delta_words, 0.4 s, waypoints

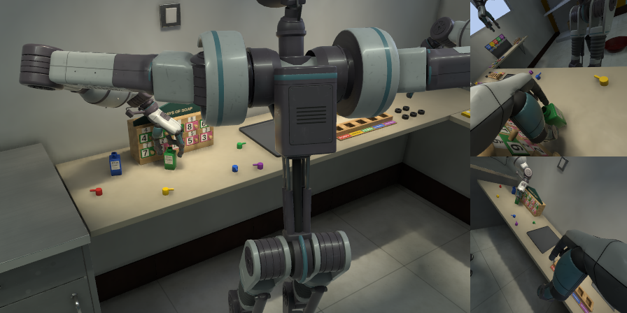R 601 572 1521, 0 100 -1, -85 0 52, 44, tips 21 13 153, 21 102 155, 9 54 93. L -232 827 1489, 0 100 0, -99 0 15, 36, tips 21 -19 153, 21 -97 155, 9 -54 88. Camera 897, 1 49 87, 100 -2 0

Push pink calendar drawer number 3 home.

R right 0 open 12t500490500i500510500m500500500 L left 1 up 24 near 1 open 1t500501500i500499500m500500504
